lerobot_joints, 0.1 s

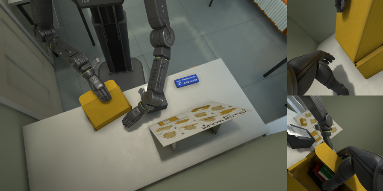R joints 1 26 -36 115 7 -42 18, 449 -55 909, 31 18 -93, 81 47 36, 81, tips 13 -7 103, 17 89 104, 3 90 105, -11 90 102, -24 88 86. L joints 40 14 -48 46 84 -46 -63, 575 58 812, 0 -16 -99, -47 87 -15, 81, tips 12 10 103, 17 -89 104, 3 -90 105, -11 -90 102, -24 -88 86. Torso joints 841. Base. Camera 837 85 1740, -38 6 -92, 15 99 0
{"right_j1.pos": 0.8, "right_j2.pos": 26.5, "right_j3.pos": -35.8, "right_j4.pos": 115.4, "right_j5.pos": 6.7, "right_j6.pos": -42.5, "right_j7.pos": 17.9, "right_grip.pos": 100, "right_thumb_x.pos": 13.1, "right_thumb_y.pos": -6.8, "right_thumb_z.pos": 102.8, "right_index_x.pos": 17.4, "right_index_y.pos": 88.9, "right_index_z.pos": 104.3, "right_middle_x.pos": 3.0, "right_middle_y.pos": 89.6, "right_middle_z.pos": 105.0, "right_ring_x.pos": -11.0, "right_ring_y.pos": 89.9, "right_ring_z.pos": 102.0, "right_little_x.pos": -23.9, "right_little_y.pos": 88.3, "right_little_z.pos": 85.5, "left_j1.pos": 40.3, "left_j2.pos": 13.8, "left_j3.pos": -48.5, "left_j4.pos": 46.1, "left_j5.pos": 83.6, "left_j6.pos": -45.7, "left_j7.pos": -63.0, "left_grip.pos": 100, "left_thumb_x.pos": 12.4, "left_thumb_y.pos": 10.2, "left_thumb_z.pos": 103.0, "left_index_x.pos": 17.3, "left_index_y.pos": -88.8, "left_index_z.pos": 103.8, "left_middle_x.pos": 3.1, "left_middle_y.pos": -89.6, "left_middle_z.pos": 105.0, "left_ring_x.pos": -11.0, "left_ring_y.pos": -90.2, "left_ring_z.pos": 102.5, "left_little_x.pos": -23.9, "left_little_y.pos": -87.8, "left_little_z.pos": 85.8, "t1.pos": 840.6, "forward.pos": 0.0, "left.pos": 0.0, "turn_left.pos": 0.0}

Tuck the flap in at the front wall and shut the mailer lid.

{"right_j1.pos": 4.5, "right_j2.pos": 24.3, "right_j3.pos": -36.7, "right_j4.pos": 111.4, "right_j5.pos": 7.7, "right_j6.pos": -42.5, "right_j7.pos": 17.1, "right_grip.pos": 100, "right_thumb_x.pos": 13.0, "right_thumb_y.pos": -6.3, "right_thumb_z.pos": 103.0, "right_index_x.pos": 17.3, "right_index_y.pos": 88.3, "right_index_z.pos": 104.5, "right_middle_x.pos": 3.1, "right_middle_y.pos": 89.3, "right_middle_z.pos": 105.1, "right_ring_x.pos": -10.4, "right_ring_y.pos": 88.9, "right_ring_z.pos": 102.2, "right_little_x.pos": -23.5, "right_little_y.pos": 88.6, "right_little_z.pos": 84.9, "left_j1.pos": 40.3, "left_j2.pos": 13.8, "left_j3.pos": -48.4, "left_j4.pos": 46.0, "left_j5.pos": 83.7, "left_j6.pos": -45.8, "left_j7.pos": -63.1, "left_grip.pos": 100, "left_thumb_x.pos": 12.7, "left_thumb_y.pos": 10.9, "left_thumb_z.pos": 103.3, "left_index_x.pos": 17.3, "left_index_y.pos": -88.9, "left_index_z.pos": 103.8, "left_middle_x.pos": 3.1, "left_middle_y.pos": -89.3, "left_middle_z.pos": 105.6, "left_ring_x.pos": -11.0, "left_ring_y.pos": -90.2, "left_ring_z.pos": 102.5, "left_little_x.pos": -23.9, "left_little_y.pos": -88.0, "left_little_z.pos": 85.9, "t1.pos": 840.6, "forward.pos": -0.2, "left.pos": 0.1, "turn_left.pos": 0.0}
